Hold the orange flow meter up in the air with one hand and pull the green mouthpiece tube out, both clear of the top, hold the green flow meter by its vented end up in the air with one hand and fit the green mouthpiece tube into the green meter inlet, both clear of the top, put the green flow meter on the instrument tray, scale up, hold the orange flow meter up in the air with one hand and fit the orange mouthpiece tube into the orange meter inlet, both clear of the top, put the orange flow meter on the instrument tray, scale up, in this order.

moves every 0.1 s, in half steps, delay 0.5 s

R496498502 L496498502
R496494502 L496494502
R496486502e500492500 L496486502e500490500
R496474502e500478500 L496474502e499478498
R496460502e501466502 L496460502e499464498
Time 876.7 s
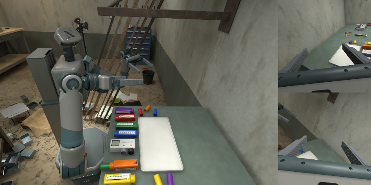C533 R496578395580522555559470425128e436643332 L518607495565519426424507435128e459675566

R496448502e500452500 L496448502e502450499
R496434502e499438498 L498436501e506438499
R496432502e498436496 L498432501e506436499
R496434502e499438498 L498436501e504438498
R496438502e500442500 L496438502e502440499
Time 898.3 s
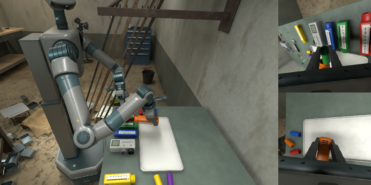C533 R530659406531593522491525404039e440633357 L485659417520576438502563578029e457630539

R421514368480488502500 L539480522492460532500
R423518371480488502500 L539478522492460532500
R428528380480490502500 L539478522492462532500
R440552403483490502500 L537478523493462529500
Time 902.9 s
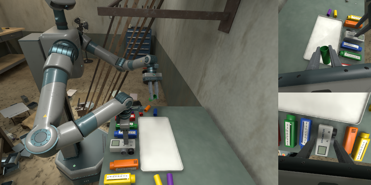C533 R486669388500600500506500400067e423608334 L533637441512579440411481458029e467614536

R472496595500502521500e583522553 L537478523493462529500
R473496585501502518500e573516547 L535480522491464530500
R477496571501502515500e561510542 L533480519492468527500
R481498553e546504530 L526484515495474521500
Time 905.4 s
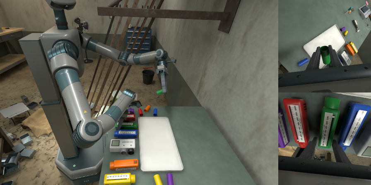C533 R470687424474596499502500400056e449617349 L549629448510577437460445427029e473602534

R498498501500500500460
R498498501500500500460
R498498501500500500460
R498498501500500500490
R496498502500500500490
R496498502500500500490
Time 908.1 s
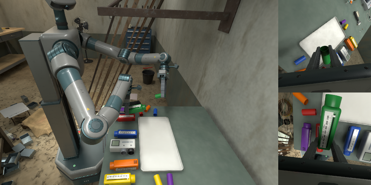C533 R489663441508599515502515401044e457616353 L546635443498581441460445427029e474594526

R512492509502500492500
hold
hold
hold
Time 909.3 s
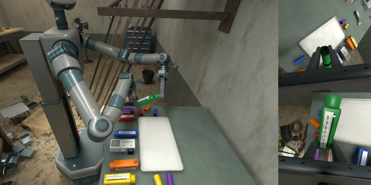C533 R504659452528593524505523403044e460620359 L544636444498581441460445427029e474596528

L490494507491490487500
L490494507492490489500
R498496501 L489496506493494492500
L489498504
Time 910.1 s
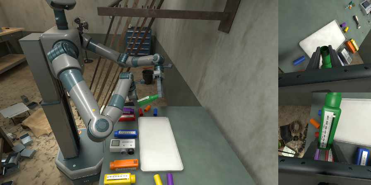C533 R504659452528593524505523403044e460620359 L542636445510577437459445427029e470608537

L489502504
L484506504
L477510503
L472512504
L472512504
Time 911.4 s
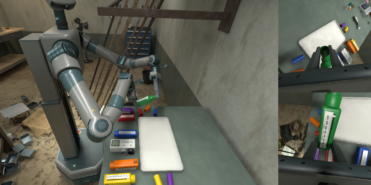C533 R502660452528593524506523403044e459620359 L538638446512576436459445427029e468614541

L508490498
L506490499
L503492501
hold
hold
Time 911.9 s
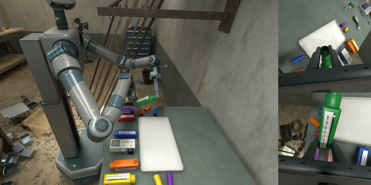C533 R503659452528593524505523403044e459620359 L539638445511576436459445427029e469613540

L499496503500500500527
hold
hold
hold
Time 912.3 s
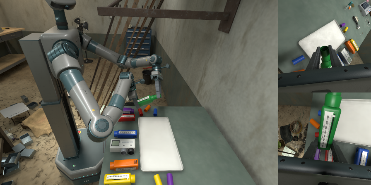C533 R504659452529593524505523403044e460620359 L540638445510577437459445427029e469611539

hold
hold
L501486506
L507474512
L518450524
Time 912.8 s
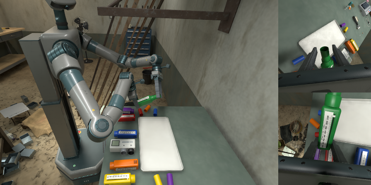C533 R504659452528593524505523403044e460620359 L540637445510577437459445427056e469611539

R498498501 L525434537
R501500497499504503500 L527430545501506497500
R507500492499508507500 L523438547502512495506
R515504481500514513500 L510466543504522491500e515462508
R522506470499522519500 L499494539507530487500e509478504
R529510461500528525500 L488518536508538486500
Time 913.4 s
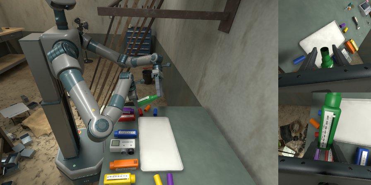C533 R504659452528593524505523403044e460620359 L542633447510577437459445427056e471607540

R532510455497532529500 L482534535509542484500
R536510453498534530500 L480542534509544484500
R536510453497536531500 L477546533509546484500
R536512453497536531500 L477546533509546484500
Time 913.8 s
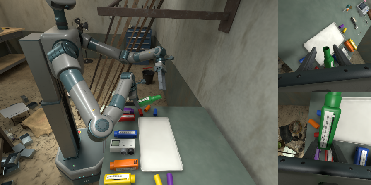C533 R506660449524595522497523403044e460619359 L545625455507578437450448430062e474600543

R536512453497536531500 L477546533509546484500
R534512454497536531500 L477546533509546484500
R532516458497536531500 L478546535509546484500
R525524466497536531500 L478544535509546484500
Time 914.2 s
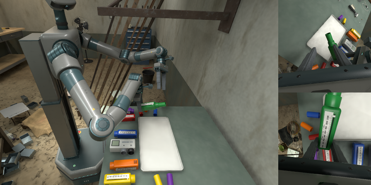C533 R511662443513597518479521404044e462618359 L543630459501580440433456440062e474600544

R516536475498534530500 L478544535509546484500
R506556485498530526500 L478546535509546484500
R499574494498526522500 L478546535509544484500
R497586499499518514500 L478546535509544484500
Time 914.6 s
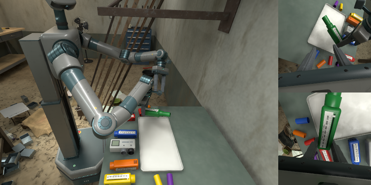C533 R517664435499599516457514411044e465617361 L540638464493583445416465457062e474601546

R496586500498512508500 L480544534509544484500
R497572499 L481542533509544484500
R496554502 L483538532510540485500
R497534499 L487530526508530489500
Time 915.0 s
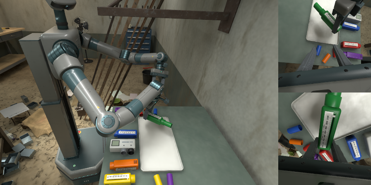C533 R520671431485597517440504420044e467620365 L537646469488587452406475479062e474601547

R498518501 L489520517505522493500
R498508501 L492510511
L494504506501506497500
hold
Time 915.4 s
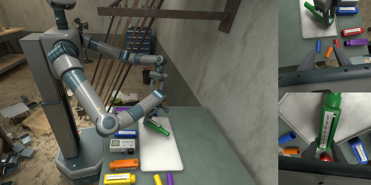C533 R520684431480597517435500424044e465624367 L535653474485590459401484501062e473603548

hold
hold
R498498501500500500522
hold
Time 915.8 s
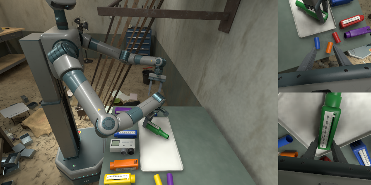C533 R520688431481597517435500424044e465625368 L533657477484592464402488513062e473603549

hold
hold
R496496502
hold
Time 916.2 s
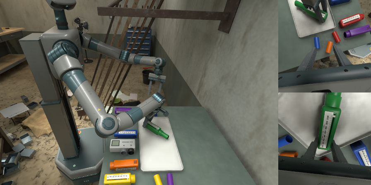C533 R520688431481597517435500424044e465625368 L533657477485592464402489513062e473603549

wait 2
R501484497 L497498504500502500500
R504468495 L496502505501504497500
R510436490500498500500 L495506507503508496500e499504489
R513412482499494498500 L492510511503512496500
R510402465498488492500 L492514514503516494500
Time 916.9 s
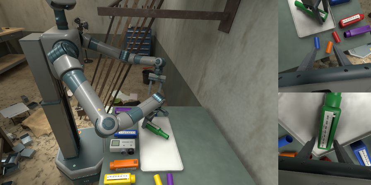C533 R520688431481597517435500424066e465625368 L533657477485592464402489513062e473603549

R501408443495480487506 L489518517503520494500
R484432416494472481500 L487522518504522491500
R467458393492466477500 L486524521506526490500
R453480375491462475500 L486526521506526490500
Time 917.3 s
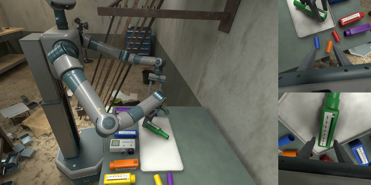C533 R521679429481597516436500423066e466622367 L533658478484593466402490518062e473604549

R448490367491460475500 L488526520506528490500
R444496364491460475500 L489526522506526490500
R443498362491460475500 L491524521504524491500
R443498362490460473500 L490520519504522491500
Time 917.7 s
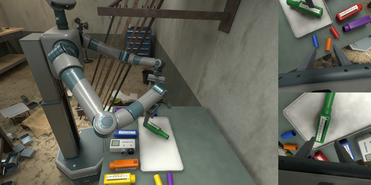C533 R520669418488599512446504416072e463613356 L532661480485594469404494528062e472605550

R443496362490460473500 L491516516503518494500
R445494366491460475500 L492510511502514495500
R445494370491460475500 L495506507503508496500
R449492377494462476500
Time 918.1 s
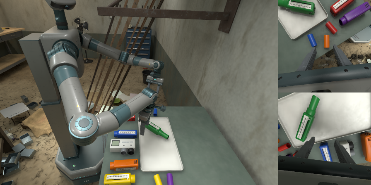C533 R512668396500600506466506406072e446598338 L530666483486596474409498541062e471606552

R451492385494464476500 L497502504
R460492406494472481500
R467494431497480486500
R480496459498488492500
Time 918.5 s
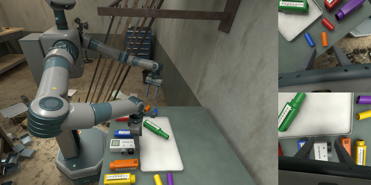C533 R503669374513599502488504401072e433564327 L529668485487596477413500549062e471607553

hold
hold
hold
hold
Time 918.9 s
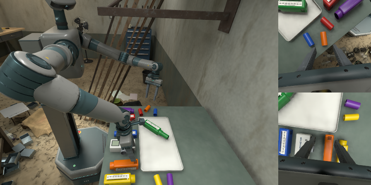C533 R497668358524597502506501400072e430539329 L529669486487597478413500550062e471607553

R499506503500500500490 L496506500500502500490
R502518504 L495518498
R508542502 L493540490
R514560501 L491560487
